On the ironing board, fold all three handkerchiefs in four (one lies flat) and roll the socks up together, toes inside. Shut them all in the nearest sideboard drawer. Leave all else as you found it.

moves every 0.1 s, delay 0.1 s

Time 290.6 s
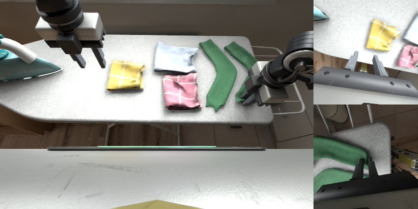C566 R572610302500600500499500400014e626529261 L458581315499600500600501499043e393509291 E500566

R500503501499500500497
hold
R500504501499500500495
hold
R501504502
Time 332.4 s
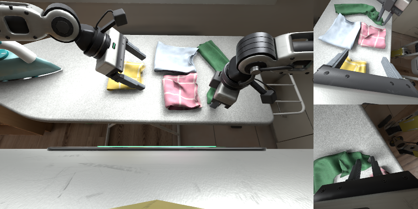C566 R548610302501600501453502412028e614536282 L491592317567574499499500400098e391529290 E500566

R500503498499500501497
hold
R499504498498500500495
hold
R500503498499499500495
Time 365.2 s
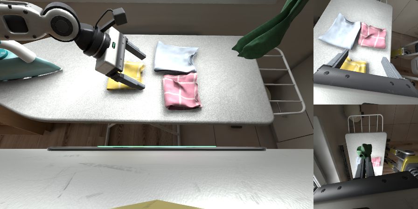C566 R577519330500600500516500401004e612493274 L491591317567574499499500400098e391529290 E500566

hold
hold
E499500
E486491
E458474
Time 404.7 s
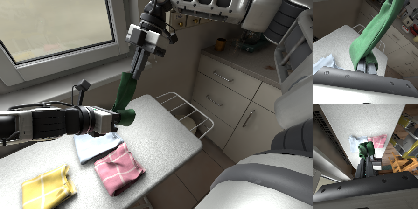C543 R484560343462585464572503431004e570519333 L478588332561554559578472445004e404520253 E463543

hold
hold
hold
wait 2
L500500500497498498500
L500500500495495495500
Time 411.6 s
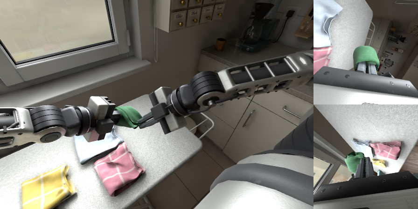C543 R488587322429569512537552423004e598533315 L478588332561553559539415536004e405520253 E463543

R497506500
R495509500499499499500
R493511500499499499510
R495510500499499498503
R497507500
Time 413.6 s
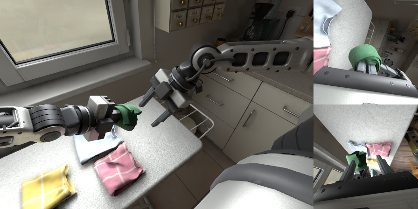C543 R493580326440579491554533423071e597531315 L478588332561553559538415536004e405519253 E463543

R495494514493495493509e480490517
R493497513494494494500e480489517
R493498512494494494508 L500500500
R492500511493494493500
R491501511493494493507
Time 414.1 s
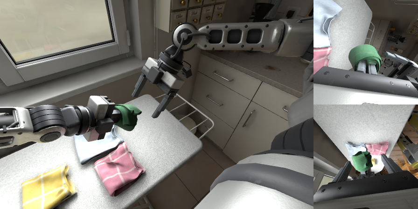C543 R490578333451584475565516426088e587527324 L478588332561553559538415536004e405520253 E463543

R490503509494495494500
R491503508495495494500
R493503505496496496500
R496502503498498498500
R498501502
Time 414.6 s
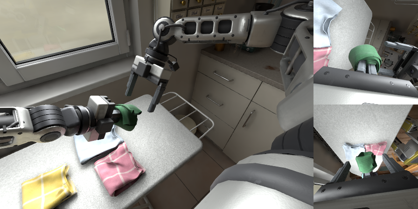C543 R486580337462585463573502431095e574524332 L478588332561553559538415536004e405520253 E463543

R500500501500500500503
R500500500
hold
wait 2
L500500500501501502500
L500500500504504504500
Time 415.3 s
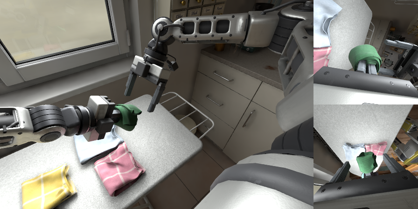C543 R485580337463585462573502432098e573524332 L478588332561553559539415536004e405520253 E463543

L500500500509508508500
L500500500512511512500
L500500500515513515500
L500500500517514517500
L500500500517514517500
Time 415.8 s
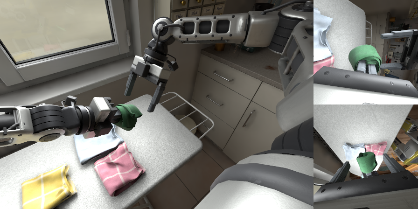C543 R486580337463585462573502431098e573524332 L478588332561553559560420509004e405519253 E463543

L500500500517515517500
L500500500517515517500
L500500500518515517500
L500500500517515517500
L500500500517515517500
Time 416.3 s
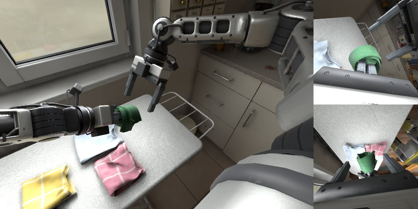C543 R486580337463585462573502431098e573524332 L478588332561553559578447468004e404521253 E463543

L500500500517515517500
L500500500517515516500
L500499500516514515500
L500500500514512514500
L500500500510508510500
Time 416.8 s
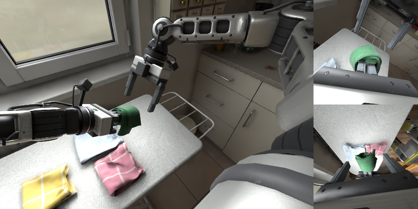C543 R486580337463585462573502431098e573524332 L478588332561553559575485435004e404521253 E463543

L500500500507505507500
L500500500503503503500
hold
L500500500500500500500
hold
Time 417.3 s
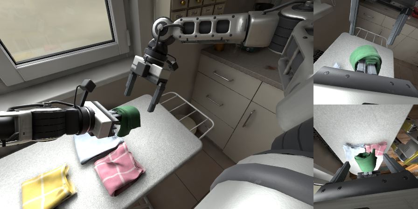C543 R486580337463585462573502431098e573524332 L478588332561553559571497430004e404521253 E463543

hold
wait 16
R499501499
R498501498
R496502495
R495504494
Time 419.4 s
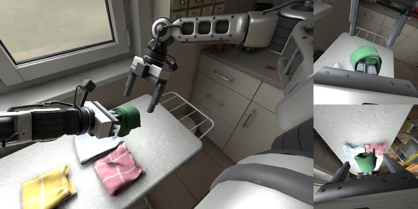C543 R485580337463585462573502432098e573524332 L478588332561553559571497430004e404521253 E463543

R493505493
R493506492
R493507492
R493508493500501500497
R493510493
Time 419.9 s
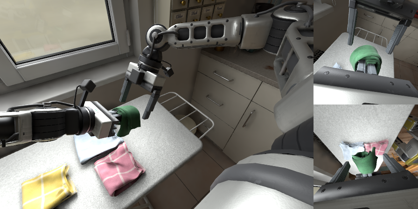C543 R481583333463585462573502431098e570525333 L478588332561553559571497430004e404521253 E463543

R493511493
R494512493
R494513494500500500497e495501502
R495511496e494499502
R497506497
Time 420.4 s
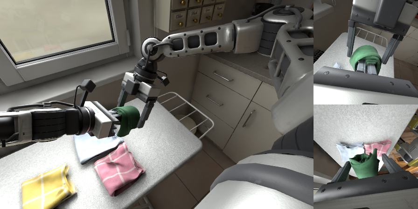C543 R478589329462585463572501431092e567526335 L478588332561553559571497430004e404521253 E463543

R499503498
hold
hold
R500500501500500500491
hold
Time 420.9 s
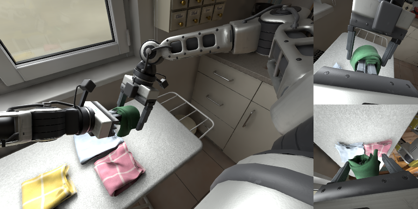C543 R477591329462585463572502431092e566526335 L478588332561553559571497430004e404521253 E463543

hold
hold
R499500500500500500491
hold
hold
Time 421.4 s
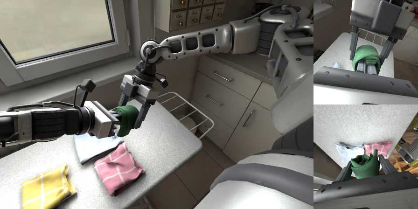C543 R477591329462585463572502431074e566526335 L478588332561553559571497430004e404521253 E463543

R500500500500500500490
hold
hold
hold
R500500500500500500490
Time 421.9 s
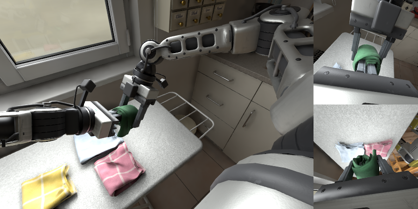C543 R477591329462585463572502431064e566526335 L478588332561553559571497430004e404521253 E463543

R499500501
R499500501500500500495
hold
R500499501500500500497
hold
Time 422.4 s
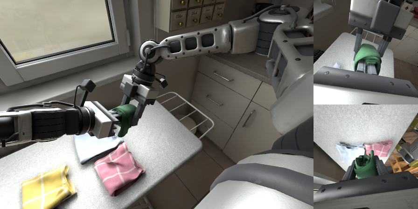C543 R477591329462585463572502431046e566526335 L478588332561553559571497430004e404521253 E463543

R499500501
hold
hold
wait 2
L500500500500500500509
hold
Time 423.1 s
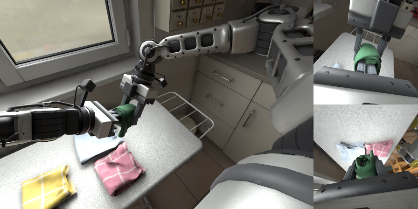C543 R476591330462585463572501431046e565526335 L478588332561553559571497430004e404521253 E463543

L500500500500500500510
L500500500500500500503
hold
L500500500500500500504
hold
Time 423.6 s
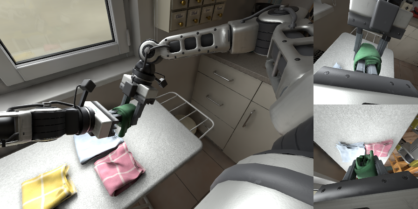C543 R476591330462585463572501431047e565526335 L478588332561553559571497430008e404521253 E463543

hold
hold
hold
hold
hold
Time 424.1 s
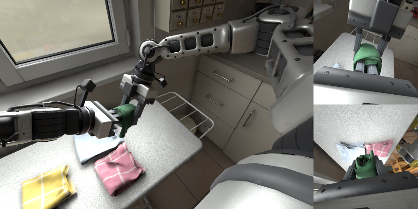C543 R476591330462585463572501431047e565526335 L478588332561553559571497430009e404521253 E463543

L499500499
hold
L498499498
L498499498
L497498497
L496498497
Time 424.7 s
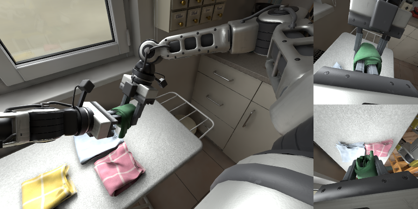C543 R476591330462585463572501431047e565526335 L477587331561553559571497430009e403521252 E463543

L496498497
L496498497
L497497496
L497497496
L497498497
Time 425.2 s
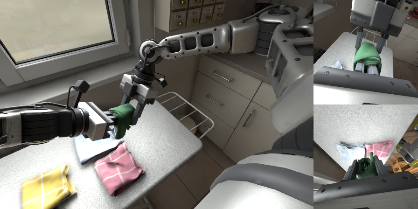C543 R477591330462585463572501431046e566526335 L475586329561553559571497430009e402520250 E463543

L498499498
L499500499500500500497
L500500500
L500500500500500500504
hold
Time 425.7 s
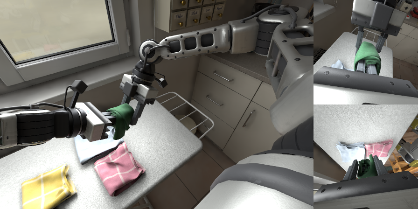C543 R477591330462585463572501431046e566526335 L474586329561553560571497430005e401519249 E463543

hold
hold
hold
hold
hold
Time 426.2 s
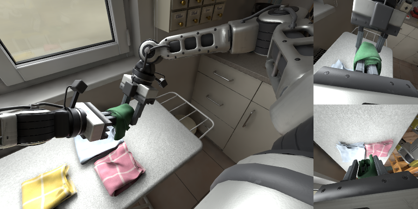C543 R477591330462585463572502431046e566526335 L474586329561553559571497430008e401519249 E463543

hold
hold
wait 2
R500500500500500500503
hold
R500500500500500500505
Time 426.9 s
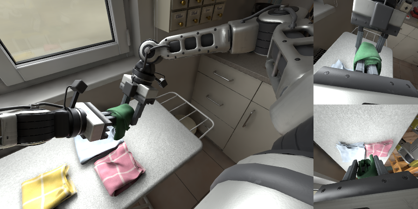C543 R477591330462585463572502431049e566526335 L474586329561553559571497430008e401519249 E463543

hold
R500500500500500500509
hold
R500500500500500500508
R500501499
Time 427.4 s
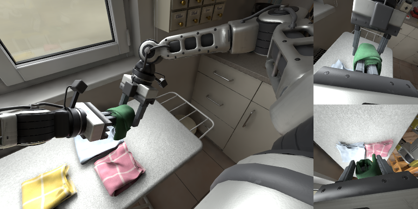C543 R477591330462585463572502431063e566526335 L474586329561553559571497430008e401519249 E463543

R499501499501500500504
R499501499
R498501498500500501497
R497502497
R496502497
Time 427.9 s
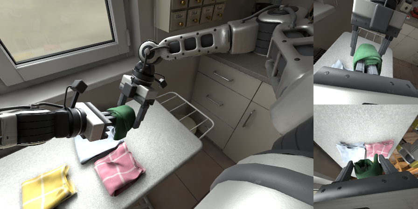C543 R476591329462585463572502431072e565526335 L474586329561553559571497430008e401519249 E463543

hold
hold
hold
R500500500500500500493
hold
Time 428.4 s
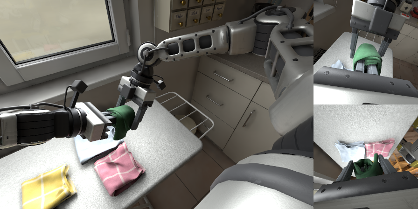C543 R475592328462585463572502431072e565527336 L474586329561553559571497430008e401519249 E463543

hold
hold
R500500500500500500492
hold
hold
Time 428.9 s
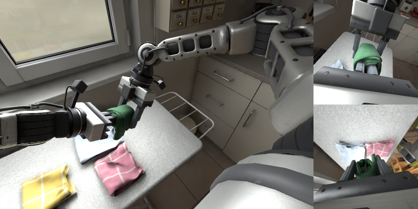C543 R475592328462585463572502431057e565527336 L474586329561553559571497430008e401519249 E463543

hold
R500500500500500500492
hold
hold
hold
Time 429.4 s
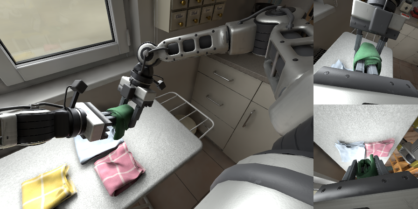C543 R475592328462585463572502431049e565527336 L474586329561553559571497430008e401519249 E463543

R499500500500500500492
hold
hold
hold
R500500501500500500490
hold
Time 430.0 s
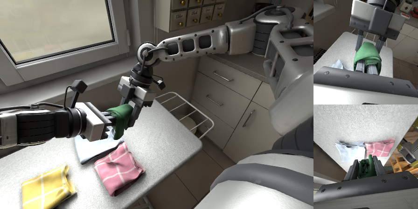C543 R475592328462585463572502431041e564527336 L474586329561553560571497430008e401519249 E463543

hold
hold
R499499500500500500492
hold
hold
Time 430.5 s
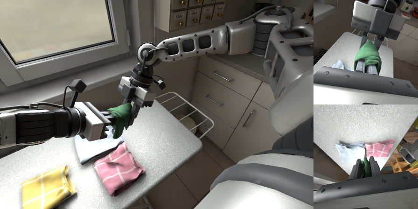C543 R475592328462585463572502431025e564527336 L474586329560553560572498430007e401519249 E463543

hold
R498499500500500500490
hold
hold
hold
R498498501500500501493
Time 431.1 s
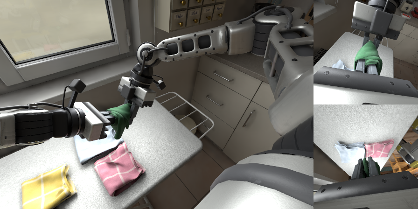C543 R475592328463585463573501431016e564527336 L474585329560553560572498430007e400519249 E463543

hold
hold
R497498500500501501497
R497498500500501501495
hold
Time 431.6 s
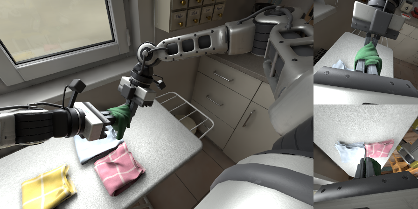C543 R475592329463585463573502431005e564527336 L474585329560553560572498430008e400519249 E463543

hold
hold
hold
R498498500500500500490
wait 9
R497498500500500501510
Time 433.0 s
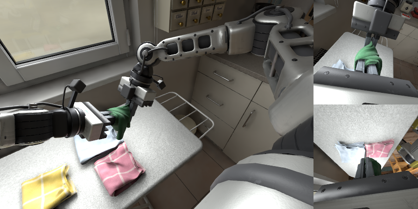C543 R475592329463585463573501431003e564527336 L474585329560553560572498430008e400519249 E463543

R497498500500500501504
R498498500500501501506
hold
R499499500500500500514
hold
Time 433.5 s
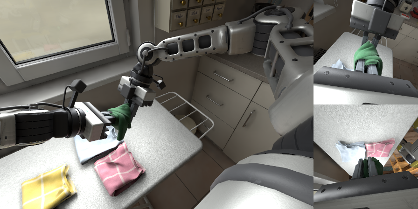C543 R475592329462585463572502431027e564527336 L474585329561553560571497430008e401519249 E463543

R499499500500500501515
hold
R501500500500500500515
hold
R501500501500500500514
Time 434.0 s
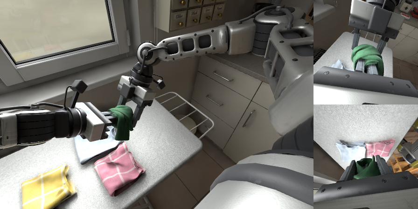C543 R475591329462585463572503431058e564527336 L474586329561553559571497430008e401519249 E463543

hold
R501499501
R501497501
R502495502
R504492504
